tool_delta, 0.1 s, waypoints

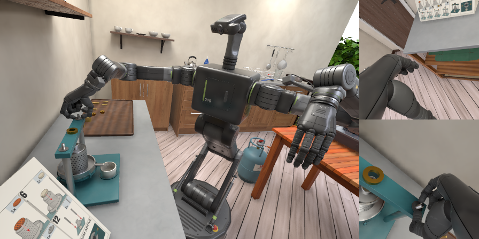R -346 325 597, 0 100 0, -94 0 -34, 8, tips 18 30 106, 18 63 108, 6 45 65, -10 43 57, -22 41 52. L 354 240 399, 0 100 0, 60 0 80, 96, tips 15 12 123, 21 -106 124, 4 -106 125, -13 -107 122, -28 -104 102. Base. Camera 535, 5 42 91, 99 -13 0

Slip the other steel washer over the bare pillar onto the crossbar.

R500500499500500500501t500499500i500501500m500500500r500500500l500500500 L501501500500500499500 B500500500
